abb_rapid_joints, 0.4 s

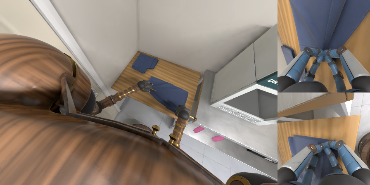R joints 14 -21 -15 113 -17 -63 -130, 520 -248 29, 49 -18 -85, -55 70 -46, 0, tips 0 -2 177, 12 2 177, 2 12 176, -13 -1 177. L joints 90 25 -120 102 7 -59 80, 627 179 27, 54 -8 -84, -63 -70 -33, 2, tips 0 11 173, 9 1 172, 2 -11 173, -11 3 172. Torso joints 567. Base. Camera 89 30 971, 40 20 -90, 46 -89 0
T_ROB_R: MoveAbsJ [14.4,-20.8,-15.3,112.8,-16.7,-63.2,-129.9], vmax, fine, tool0;
T_ROB_R: g_MoveTo 0.0;
T_ROB_R: Set_thumb [0.0,-1.9,177.3];
T_ROB_R: Set_index [12.4,1.8,176.6];
T_ROB_R: Set_middle [1.6,11.5,175.7];
T_ROB_R: Set_ring [-13.1,-1.1,176.8];
T_ROB_L: MoveAbsJ [90.0,24.8,-120.1,102.1,6.5,-59.0,79.9], vmax, fine, tool0;
T_ROB_L: g_MoveTo 2.2;
T_ROB_L: Set_thumb [0.0,11.2,172.6];
T_ROB_L: Set_index [8.9,0.7,172.4];
T_ROB_L: Set_middle [1.5,-10.6,173.2];
T_ROB_L: Set_ring [-11.4,3.3,172.3];
Set_torso [567.2];
Set_base [0.0,0.0,0.0];

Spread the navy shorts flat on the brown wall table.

T_ROB_R: MoveAbsJ [14.2,-21.9,-14.4,113.5,-16.3,-62.6,-130.5], vmax, fine, tool0;
T_ROB_R: Set_thumb [0.0,24.1,156.9];
T_ROB_R: Set_index [-23.7,-0.1,148.7];
T_ROB_R: Set_middle [0.4,-22.2,149.8];
T_ROB_R: Set_ring [23.8,0.3,148.4];
T_ROB_L: MoveAbsJ [90.2,26.2,-121.9,102.7,6.3,-58.6,82.0], vmax, fine, tool0;
T_ROB_L: g_MoveTo 0.0;
T_ROB_L: Set_thumb [0.0,-3.6,162.4];
T_ROB_L: Set_index [-17.0,-0.1,153.0];
T_ROB_L: Set_middle [-0.2,16.3,152.8];
T_ROB_L: Set_ring [14.6,0.2,153.1];
Set_torso [568.5];
Set_base [-0.3,0.0,0.0];
